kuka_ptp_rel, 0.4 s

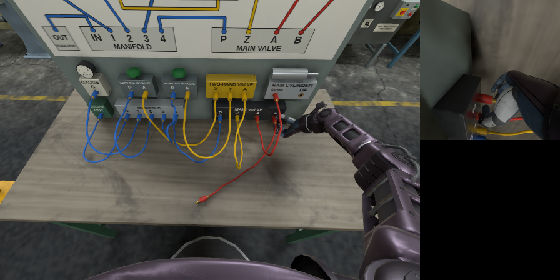R joints 53 42 -70 45 123 -51 102, 607 -243 867, 57 81 -15, -15 -8 -99, 19, tips 14 17 91, 14 62 91, 5 37 62, -8 34 54, -18 33 50. Torso joints 735. Base. Head 2 56. Camera 122 -1 1444, 56 2 -83, 3 -100 0

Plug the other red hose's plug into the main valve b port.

PTP_REL {A1 -0.51, A2 5.59, A3 -2.31, A4 5.94, A5 2.85, A6 1.46, A7 -1.56}
GRIP(17.4)
SET_thumb({thumb_x 0.0, thumb_y 1.1, thumb_z -0.1})
SET_index({index_x 0.2, index_y -1.0, index_z 0.1})
SET_ring({ring_x 0.0, ring_y 0.1, ring_z 1.7})
SET_little({little_x -0.3, little_y -0.2, little_z -0.9})
